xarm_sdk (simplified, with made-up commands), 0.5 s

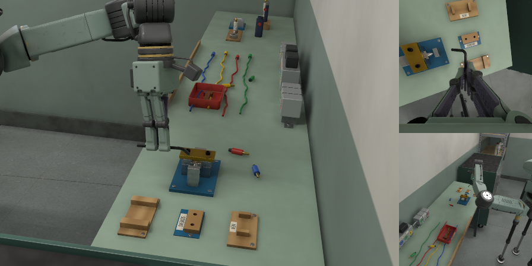R 360 -518 126, -11 -26 -96, -89 -40 21, 4. Base. Camera -143 -1152 543, 62 65 -44, 74 -67 6
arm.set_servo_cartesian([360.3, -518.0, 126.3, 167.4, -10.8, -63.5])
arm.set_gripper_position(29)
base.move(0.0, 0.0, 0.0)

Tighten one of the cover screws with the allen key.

arm.set_servo_cartesian([423.7, -513.8, 124.6, 135.9, -10.4, -6.0])
arm.set_gripper_position(0)
base.move(0.1, 0.1, 0.0)
